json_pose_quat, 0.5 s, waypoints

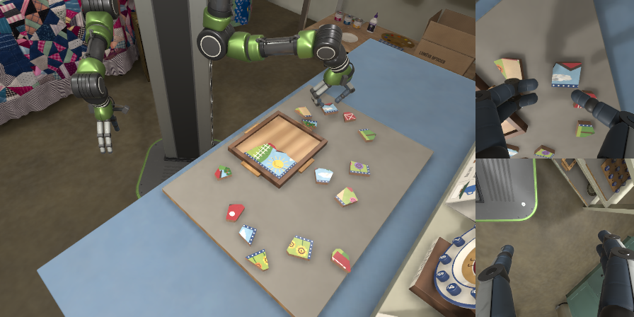R 237 -196 715, 24 4 -97, 96 12 24, 126, tips 0 -75 146, 12 74 147, -12 74 147. L 150 553 859, 1 -1 -100, -26 96 -1, 46, tips 0 32 129, 12 -31 131, -12 -31 131. Base. Camera 969 247 1496, -65 1 -76, -4 100 5
{"right": {"position": [0.237, -0.196, 0.715], "rotation": [0.078, 0.658, 0.743, 0.093], "gripper": 0.126, "thumb": [0.000, -0.075, 0.146], "index": [0.012, 0.074, 0.147], "middle": [-0.012, 0.074, 0.147]}, "left": {"position": [0.150, 0.553, 0.859], "rotation": [0.003, -0.133, 0.991, -0.005], "gripper": 0.046, "thumb": [0.000, 0.032, 0.129], "index": [0.012, -0.031, 0.131], "middle": [-0.012, -0.031, 0.131]}, "base": [0.000, 0.000, 0.000]}

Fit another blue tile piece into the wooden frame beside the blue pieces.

{"left": {"position": [0.137, 0.566, 0.856], "rotation": [-0.001, -0.120, 0.993, 0.000], "thumb": [0.000, 0.031, 0.129]}}
